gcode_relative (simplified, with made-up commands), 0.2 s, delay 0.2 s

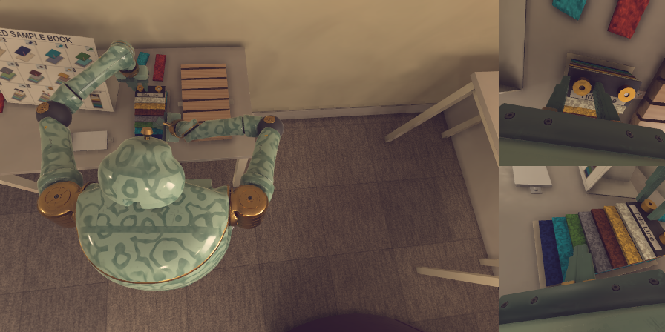R 427 108 43, 33 75 -57, 91 -8 41, 0. L 575 178 74, 0 -2 -100, 3 -100 2, 38. Base. Camera -27 -168 1102, 26 -10 -96, 0 -100 10

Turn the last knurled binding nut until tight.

T2 G91 G1 X-0.8 Y-0.5 Z0.0 A0.0 B-0.1 C23.0 S38.0
